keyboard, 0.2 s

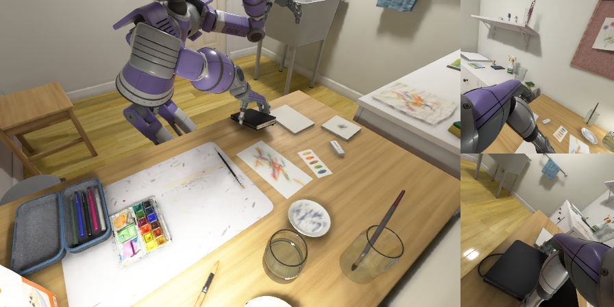R 98 529 751, 7 100 -6, 81 -2 59, 96, tips 16 -12 122, 22 104 125, 4 97 125, -13 99 122. L 182 210 905, -1 60 -80, -99 11 10, 96, tips 15 12 123, 21 -106 124, 4 -106 125, -13 -107 122. Camera 567, 1 70 71, 100 -1 0

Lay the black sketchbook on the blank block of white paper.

R> d1 x13
